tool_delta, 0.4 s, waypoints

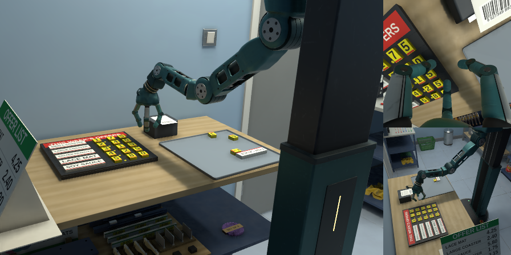R -156 503 1489, 0 100 0, 89 0 -46, 51, tips 0 -35 152, 29 17 152, -29 17 152. Base. Camera 1377, 2 32 95, 100 -5 0

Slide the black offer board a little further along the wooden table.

R500500550500500500501t500500500i500500500m500500500 B500500500
